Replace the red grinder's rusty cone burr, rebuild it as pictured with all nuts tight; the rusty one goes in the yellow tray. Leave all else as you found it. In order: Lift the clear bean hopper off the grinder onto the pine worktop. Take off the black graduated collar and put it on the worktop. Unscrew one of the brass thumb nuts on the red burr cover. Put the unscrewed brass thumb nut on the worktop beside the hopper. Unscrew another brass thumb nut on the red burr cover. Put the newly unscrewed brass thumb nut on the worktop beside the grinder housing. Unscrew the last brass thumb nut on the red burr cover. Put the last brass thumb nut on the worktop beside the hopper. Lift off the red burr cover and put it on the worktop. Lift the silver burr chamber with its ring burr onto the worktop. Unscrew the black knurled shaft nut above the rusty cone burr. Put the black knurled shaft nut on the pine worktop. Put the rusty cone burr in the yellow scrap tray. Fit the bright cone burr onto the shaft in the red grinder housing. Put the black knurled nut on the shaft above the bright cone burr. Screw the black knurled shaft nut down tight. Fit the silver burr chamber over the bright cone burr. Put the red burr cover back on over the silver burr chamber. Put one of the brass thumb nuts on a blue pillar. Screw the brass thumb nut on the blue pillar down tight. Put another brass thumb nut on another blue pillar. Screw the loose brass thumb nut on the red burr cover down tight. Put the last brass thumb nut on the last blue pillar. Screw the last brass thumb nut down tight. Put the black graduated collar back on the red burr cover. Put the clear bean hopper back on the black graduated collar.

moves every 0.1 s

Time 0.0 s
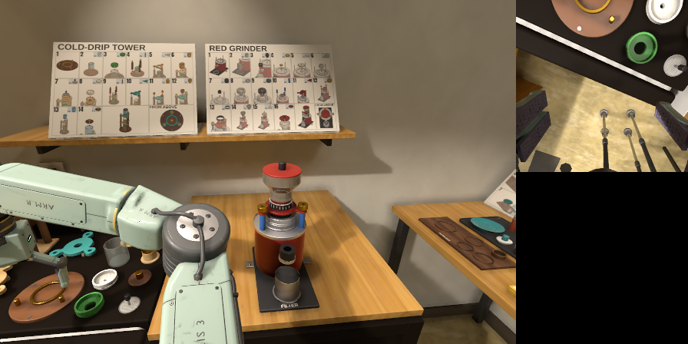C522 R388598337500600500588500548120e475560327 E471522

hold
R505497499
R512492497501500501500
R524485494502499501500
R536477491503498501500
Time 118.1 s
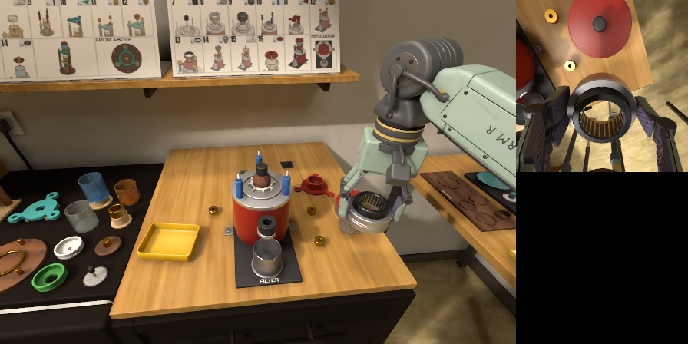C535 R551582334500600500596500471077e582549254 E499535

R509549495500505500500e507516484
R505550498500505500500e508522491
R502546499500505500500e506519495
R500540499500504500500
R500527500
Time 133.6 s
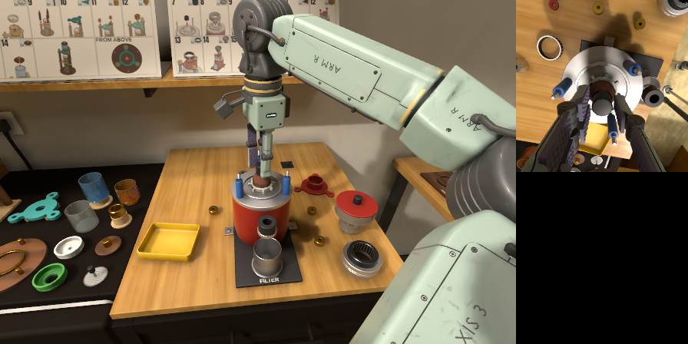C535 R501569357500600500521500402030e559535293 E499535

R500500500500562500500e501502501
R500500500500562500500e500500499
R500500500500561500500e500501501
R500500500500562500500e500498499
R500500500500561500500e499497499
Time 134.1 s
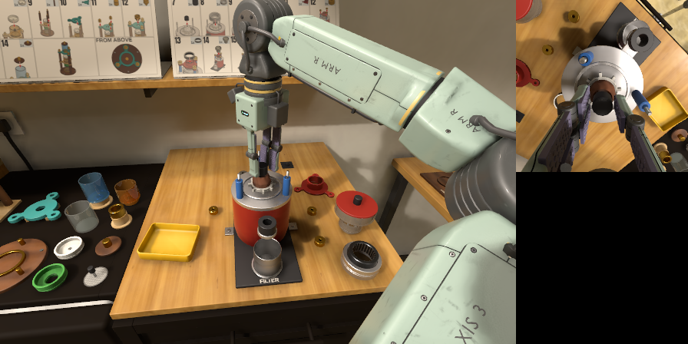C535 R501569357500600500420500439030e559536293 E499535

R500500500500562500500e500501500
R500500500500561500500e500501500
R500500500500562500500e500499500
R500500500500560500500e501502501
R500500500500562500500e500502502
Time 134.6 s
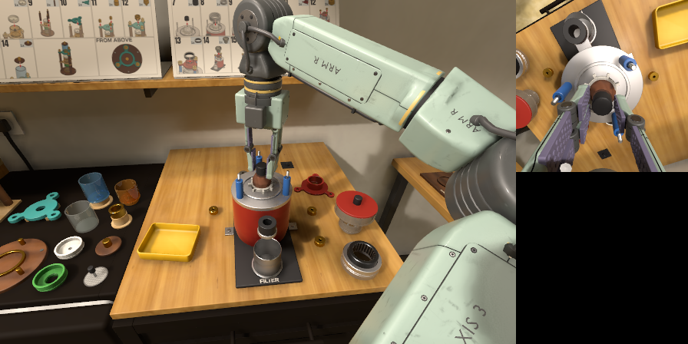C535 R501569357500600500411500545030e559536294 E499535

R500500500500562500500e499499499
R500500500500561500500e499498499
R500500500500562500500e500498499
R500500500500562500500e500499500
R500500500500557500484
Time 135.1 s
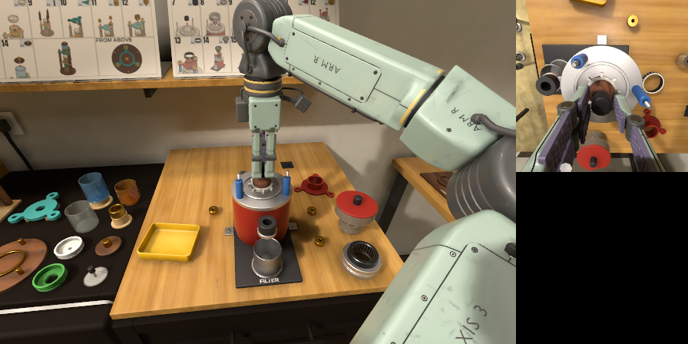C535 R501569357500600500501500600030e559535293 E499535

R500500500500543500500e497490493
R500499500500520500500e500502502
R500500500500485500500e505520513
R500500500500456500500
R500500500500441500500e503519513
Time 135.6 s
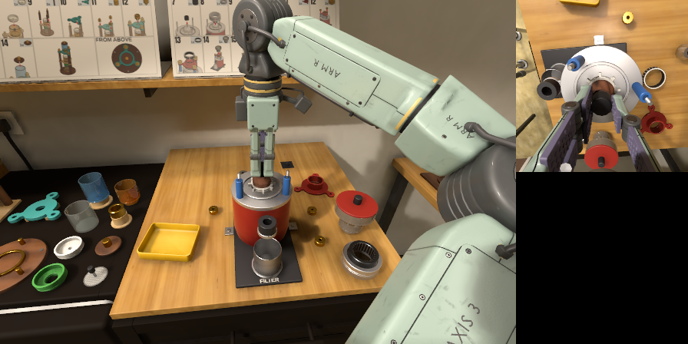C535 R501569357500600500499500600023e560539295 E499535

R500500500499438500500
R500500500499438500500
R500500500500440500500e500506504
R501500500500439500500e500501500
R501500500500438500500e500497498
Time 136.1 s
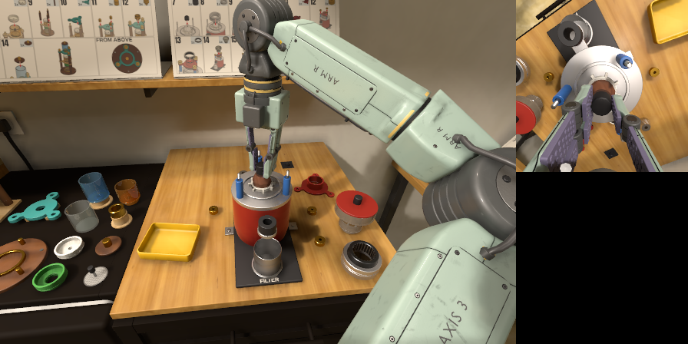C535 R501569357500600500405500532023e560544299 E499535

R501500500500439500500e500497498
R501500500500438500500e500499500
R501500500500439500500e500500500
R501500500500438500500e500502501
R501500500500439500500e500499499
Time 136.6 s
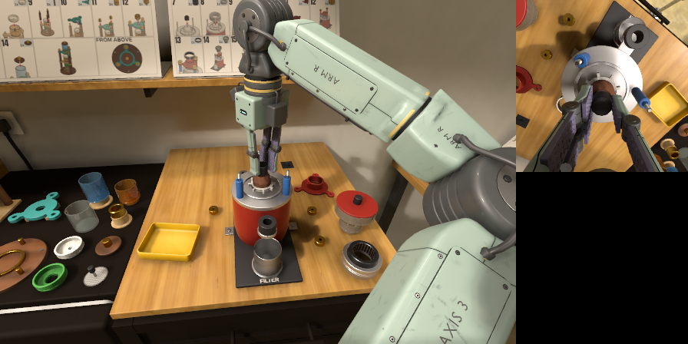C535 R501569357500600500423500437023e560544299 E499535

R501500500500439500500e500501501
R501500501500438500500e500501501
R501500501500437500500e500497498
R501500501501439500500e500499499
R501500501500440500500e500500500
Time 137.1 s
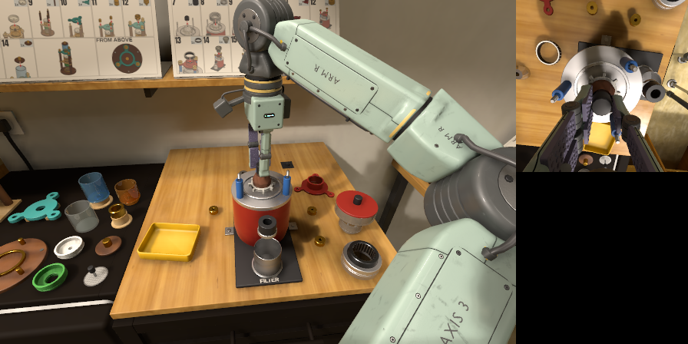C535 R501569357500600500534500406023e560544299 E499535

R500500501500438500500e500501500
R500500501501439500500e500502501
R500500501500438500500e500500500
R500500501500439500500e501499499
R500500501501439500500e501499499
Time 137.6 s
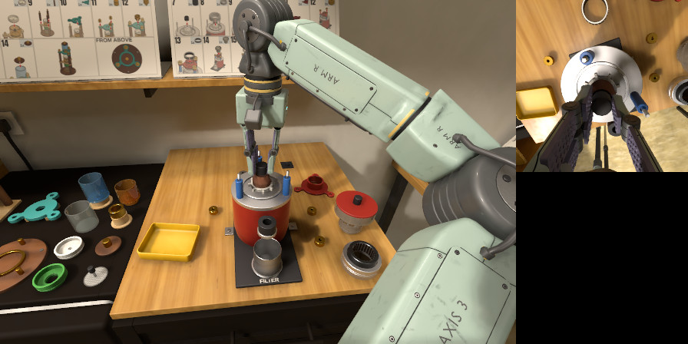C535 R501569357500600500599500489023e560544299 E499535

R500500500500441500500
R500500500500457500500
R500500500500476501500e500506503
R500500500500490501500
hold
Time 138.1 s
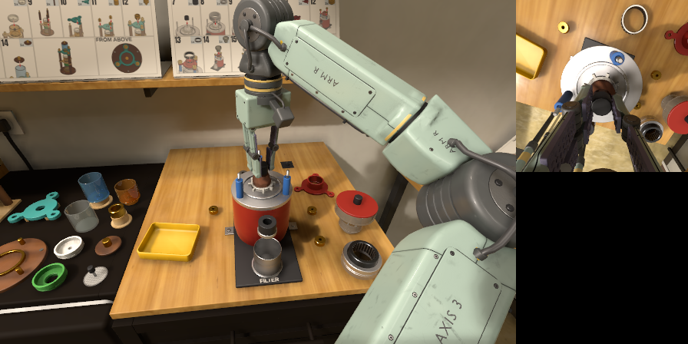C535 R501569357500600500591500542023e560547301 E499535

hold
R500500500500525500510
R500500500500550500507
R500500500500561500500
R500500500500562501500
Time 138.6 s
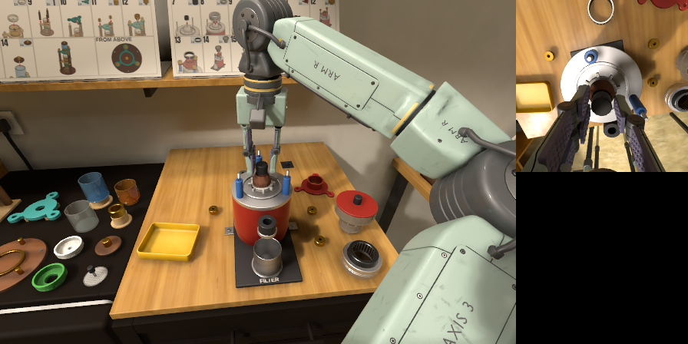C535 R501569357500600500597500476030e560541297 E499535

R500500500500562501500
R500500500500561500500e498486491
R500500500500561500500e499496498
R500500500500562500500e500500500
R500500500500561500500e500500499
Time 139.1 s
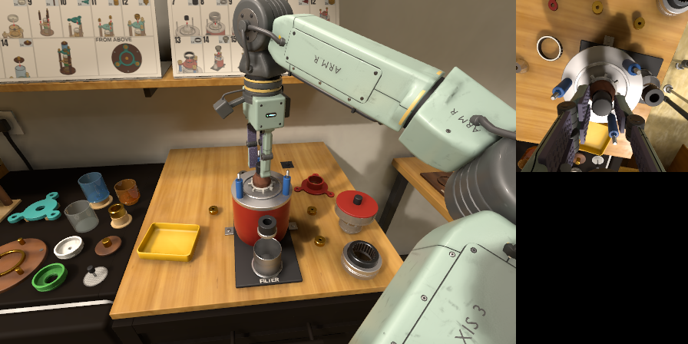C535 R501569357500600500520500402030e559536293 E499535

R500499500500561500500e500499499
R500500500500562500500e500498498
R500500500500561500500e500499499
R500500500500561500500e501502501
R500500500500562500500e500501501
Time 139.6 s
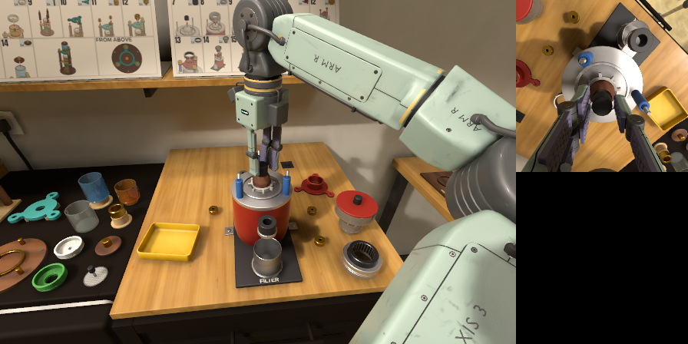C535 R501569357500600500428500431030e559535293 E499535

R500500500500561500500e500499500
R500500500500562500500e500502501
R500500500500562500500e500502502
R500501500500562500500e499499500
R500500500500562500500e499497499
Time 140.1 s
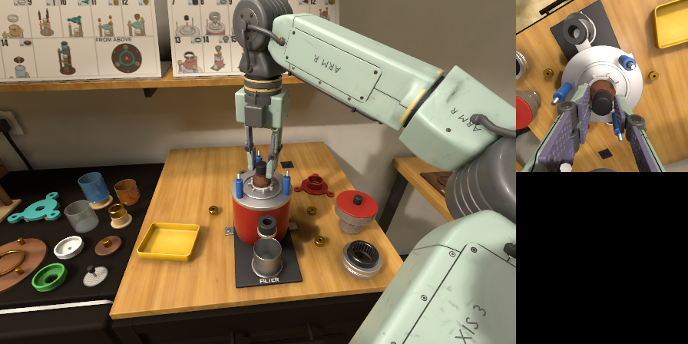C535 R501569357500600500406500535030e559535293 E499535

R500500500500561500500e499498499
R500500500500562500500e500499500
R500500500500561500500e500502502
R500500500500561500500e499498499
R500500500500559500484e499498499
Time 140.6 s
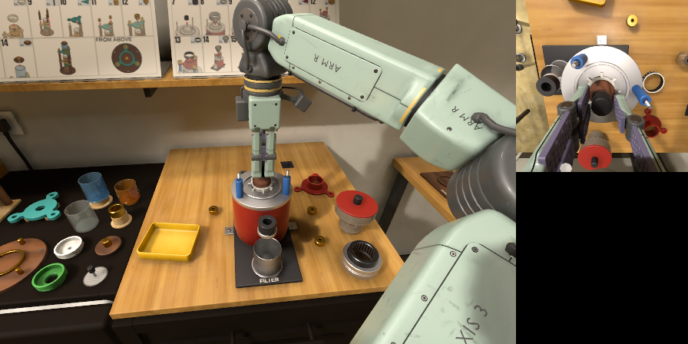C535 R501569357500600500501500600030e559535293 E499535

R500499500500542500500
R500500500500520500500
R500500500500485500500e502509506
R500500500500456500500
R500500500500442500500
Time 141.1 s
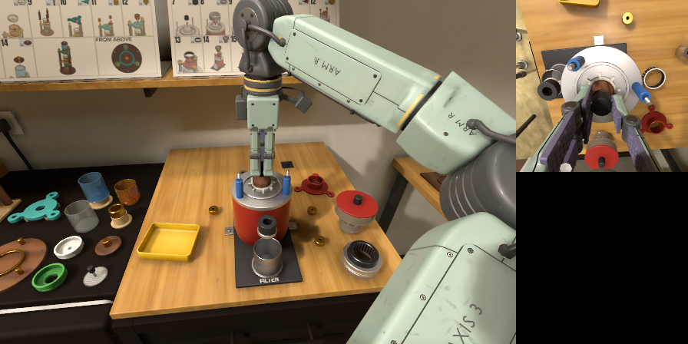C535 R501569357500600500488500599023e559537295 E499535

R500500500500438500500
R501500500500439500500e501514510
R501500500500438500500e500509507
R501500500500439500500e500501501
R501500500500439500500e499500501
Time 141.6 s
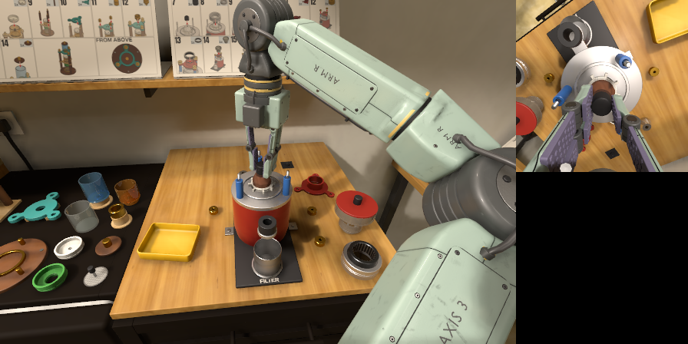C535 R501569357500600500410500543023e560544299 E499535

R501500500500438500500e500500500
R501500500500438500500e500497498
R501500500500439500500e500500500
R501500501500439500500e500500500
R501500501500438500500e500499499
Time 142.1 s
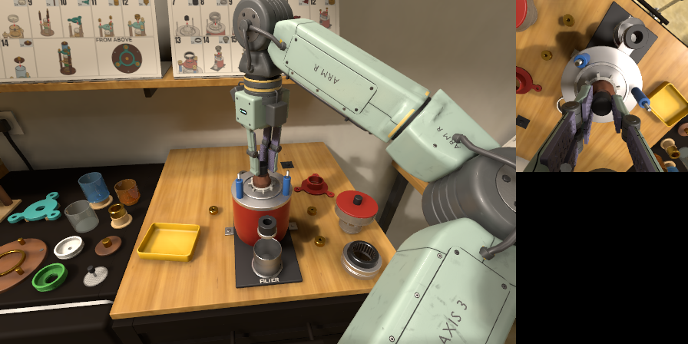C535 R501569357500600500430500428023e560544299 E499535

R501500501501438500500e500501500
R500500501501439500500e500500500
R500500501500439500500e500499499
R500500501500438500500e500498499
R500500501500439500500e501499498
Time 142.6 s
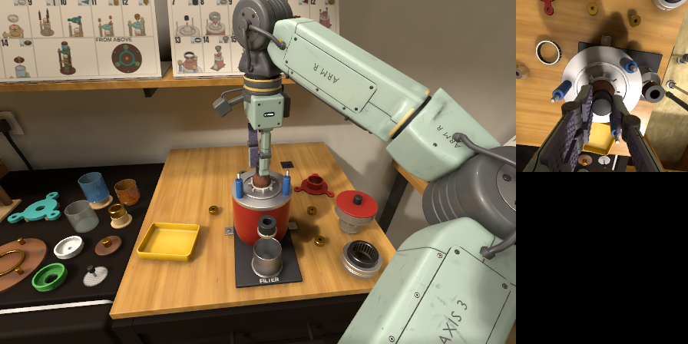C535 R501569357500600500534500406023e560544299 E499535

R500500501500439500500e501502501
R500500501500439500500e500500500
R500500500500438501500e500502501
R500500500500440501500e500500500
R500500500500439500500e500497498
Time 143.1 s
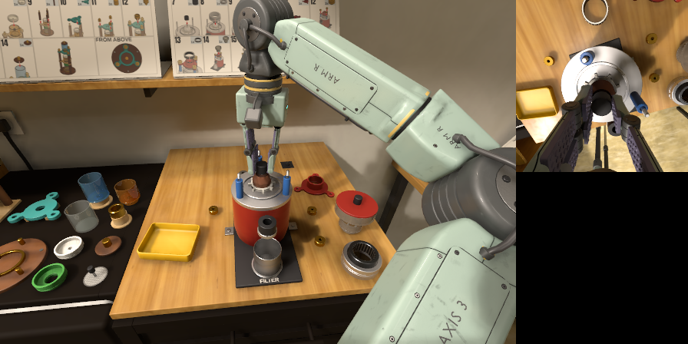C535 R501569357500600500599500489023e560544299 E499535

R500500500500441500500e500500500
R500500500500457500500
R500500500500475500500
R500500500500490500500
hold
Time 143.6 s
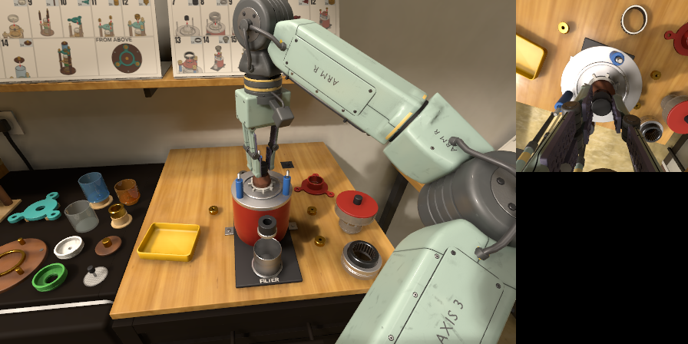C535 R501569357500600500591500542023e560546300 E499535

hold
R500500500500525500510
R500500500500550500507e500481487
R500500500500561500500
R500500500500560500500
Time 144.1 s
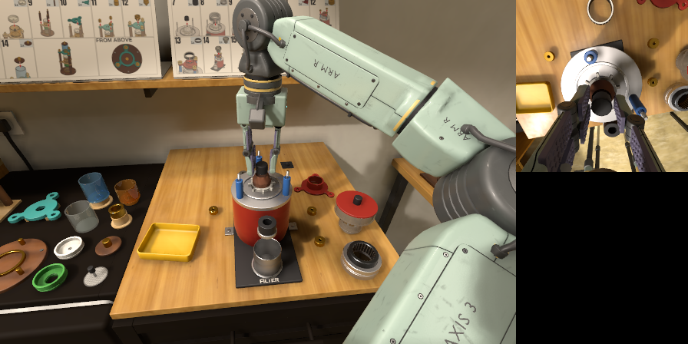C535 R501569357500600500597500476030e560540296 E499535

R500500500500561501500e498485489
R500499500501561501500e499492494
R500500500500561500500e500498498
R500500500500561500500e500499500
R500500500500561500500e499497498
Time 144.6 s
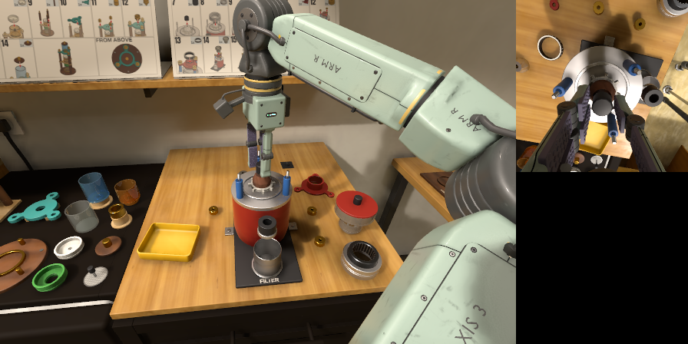C535 R501569357500600500520500402030e559536293 E499535

R500500500500562500500e500499499
R500500500500561500500e500503502
R500500500500561500500e500501501
R500500500500562500500e500499499
R500500500500561500500e500501501
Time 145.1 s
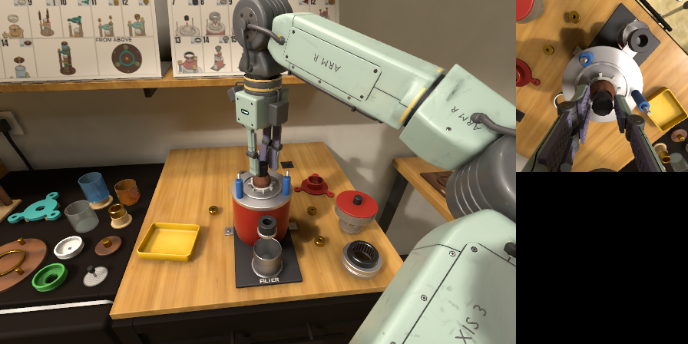C535 R501569357500600500420500439030e559535293 E499535

R500500500500562500500e500502502
R500500500500561500500e500500500
R500500500500561500500e500501501
R500500500500560500500e500499499
R500500500500561500500e499497498
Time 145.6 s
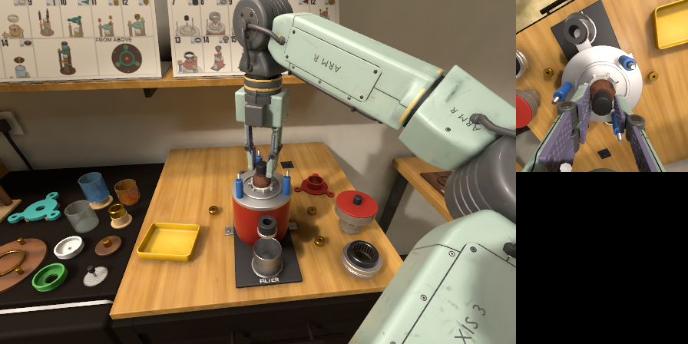C535 R501569357500600500410500544030e559535293 E499535

R500500500500562500500e500500500
R500500500500562500500e500501501
R500500500500563500500e500499500
R500500500500562500500e500501501
R500500500500558500484e499495497
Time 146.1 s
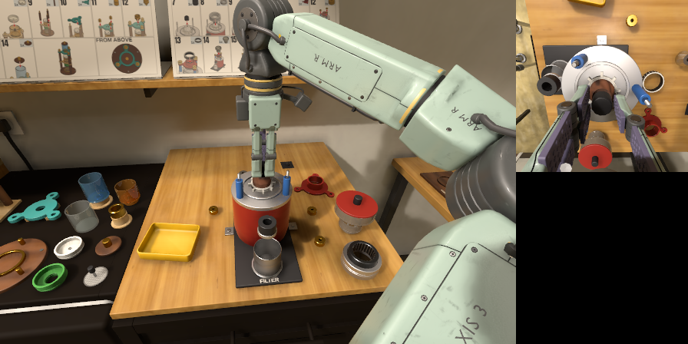C535 R501569357500600500491500600030e559535293 E499535

R500500500500541500500
R500500500500520500500
R500500500500485500500
R500500500500455500500
R500500500500441500500e504525517
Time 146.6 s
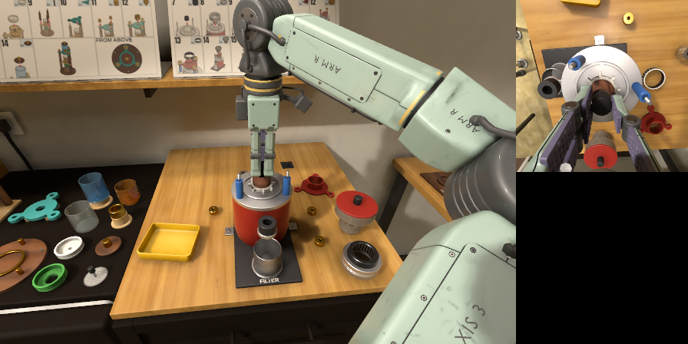C535 R501569357500600500487500599023e559536294 E499535

R500500500500439500500
R500500500500440500500
R500500500500439500500e500510507
R500500500500440500500e500502501
R500500500500439500500e500500500
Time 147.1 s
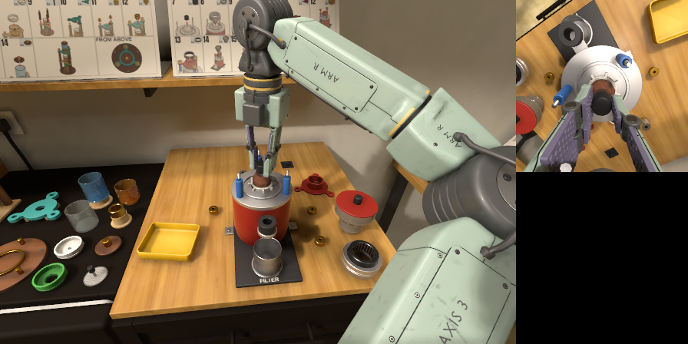C535 R501568357500600500409500542023e560544299 E499535

R501500500500439500500e500497499
R501500500500439500500e500499500
R501500500500440500500e500500500
R501500500500439500500e500500500
R501500500500439500500e500502501
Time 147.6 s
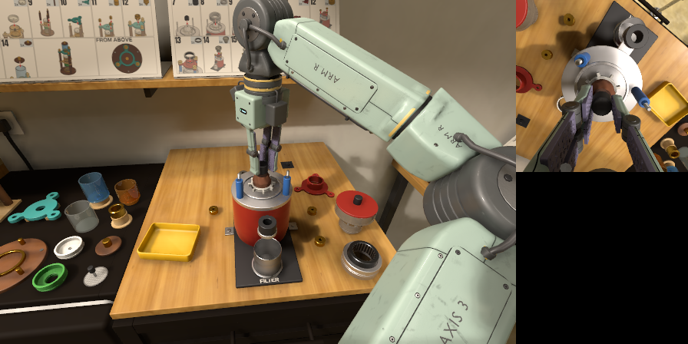C535 R501569357500600500430500429023e560544299 E499535

R501500500500439500500e500500500
R501500500500438500500e500498499
R501500500500438500500e500499500
R501500501500439500500e500499499
R501500501500439500500e500502501
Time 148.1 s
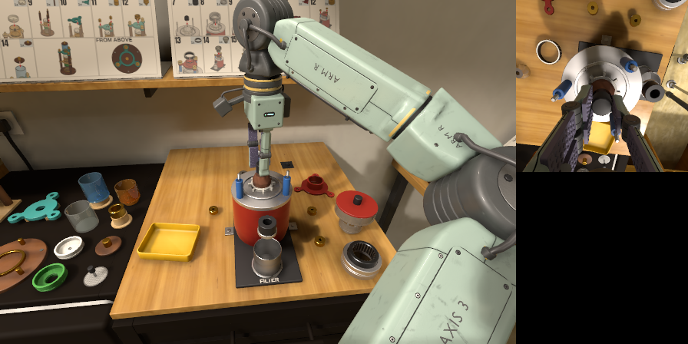C535 R501569357500600500533500406023e560544299 E499535

R501500501500439500500e500500500
R500500501500438500500e500501501
R500500500500439500500e500501500
R500500500500439500500e500497498
R500499500500439500500e500502501
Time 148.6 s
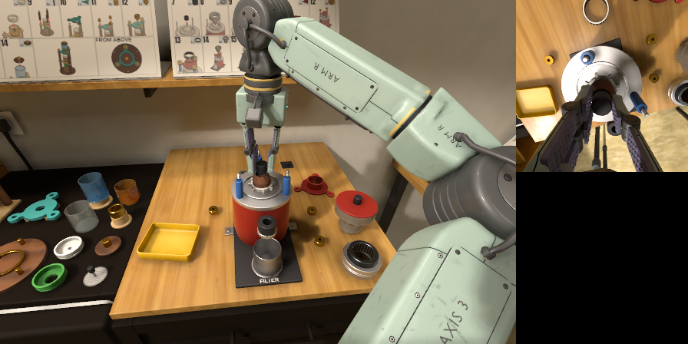C535 R501568357500600500599500490023e560544299 E499535

R500499500500442500500e500506504
R500500501500457500500e500500500
R500500501500477500500
R500498500500491500500
R500496500500497500500
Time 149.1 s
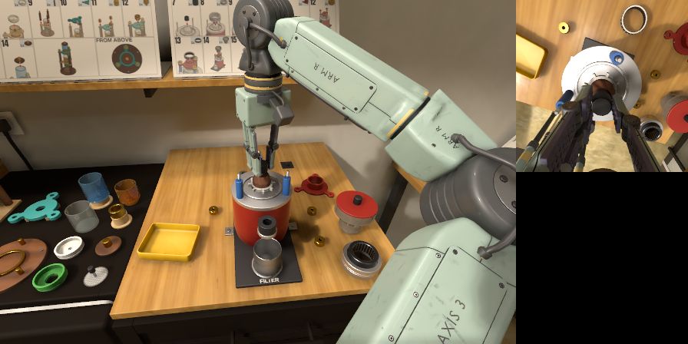C535 R501568357500600500591500542023e560545300 E499535

hold
hold
hold
R499493500
R497486501
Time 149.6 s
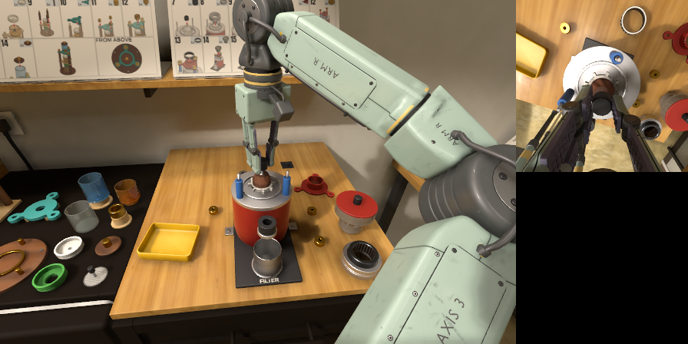C535 R501566357500600500591500542023e559544300 E499535

R487487503500503500500
R476494507500506500500
R462498512500510500500
R453500514501512500500e467486519
R448504515501514500500e464487519
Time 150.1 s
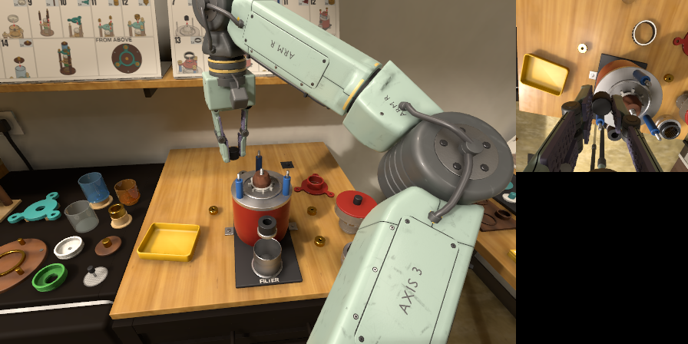C535 R483563362500600500596500528023e548538307 E499535

R448508515501515500500
R451515515501516501500
R453522514501517501500
R460531513501517501500
R465540511500517500500
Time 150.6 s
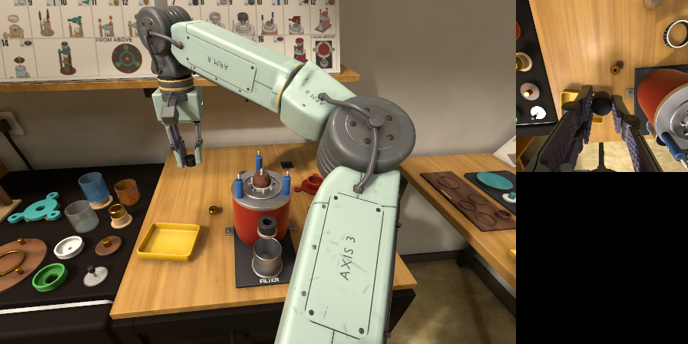C535 R459574370500600500600500498023e530537317 E499535

R474547508500517501500
R481550506501516501500
R489553504501515501500
R495552502500512500500
R498549500500510500500e506516505
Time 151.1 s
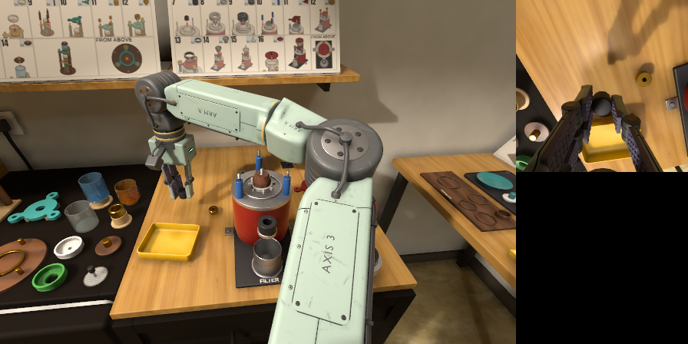C535 R451601372501600500596499472023e527547323 E499535

R499543500500509501500e506513503
R500530499e505511502
R501518500
R501507500
R500502500500500500511
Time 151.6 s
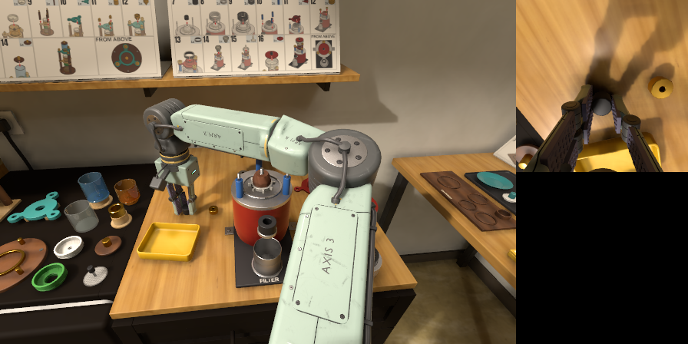C535 R451612372500600500594500466023e529552325 E499535

R500501500
hold
hold
hold
hold
R500491500
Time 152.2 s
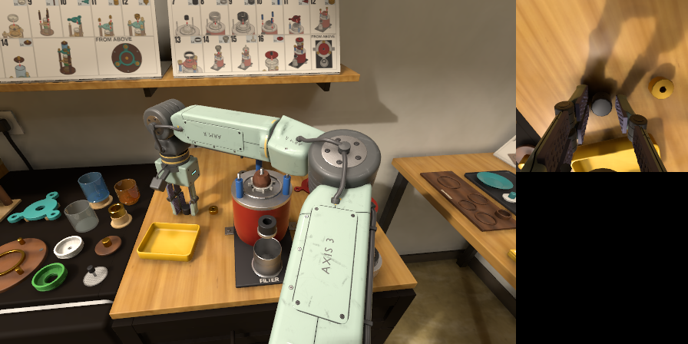C535 R451613372500600500594500466034e529552325 E499535

R500480500
R500466500500498500500
R501457500500496500524
R502449499500494500500
R505447498500493499500
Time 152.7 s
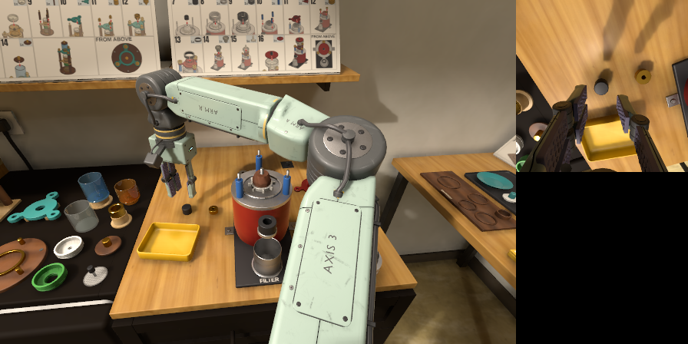C535 R452594372499600500596501471041e527544322 E499535

R511447496500491499500
R518450495500491500500
R528454492500490500500
R535461490500490500500
R541470488500490500500
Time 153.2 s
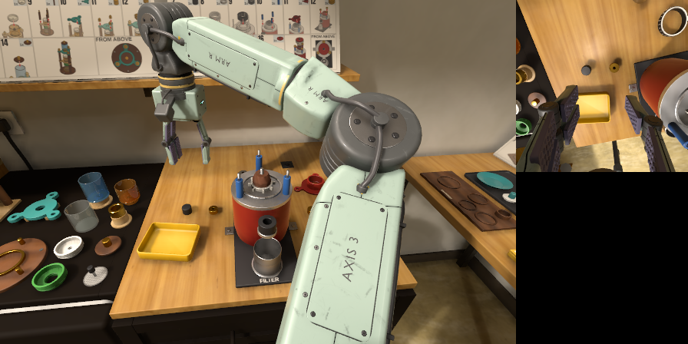C535 R463569368499600501599501488058e532536315 E499535

R546478486500491499500e531493478
R551486485499491499500e535497476
R551492485499491500500e536502476
R551497485499492500500
R548500486500493499500
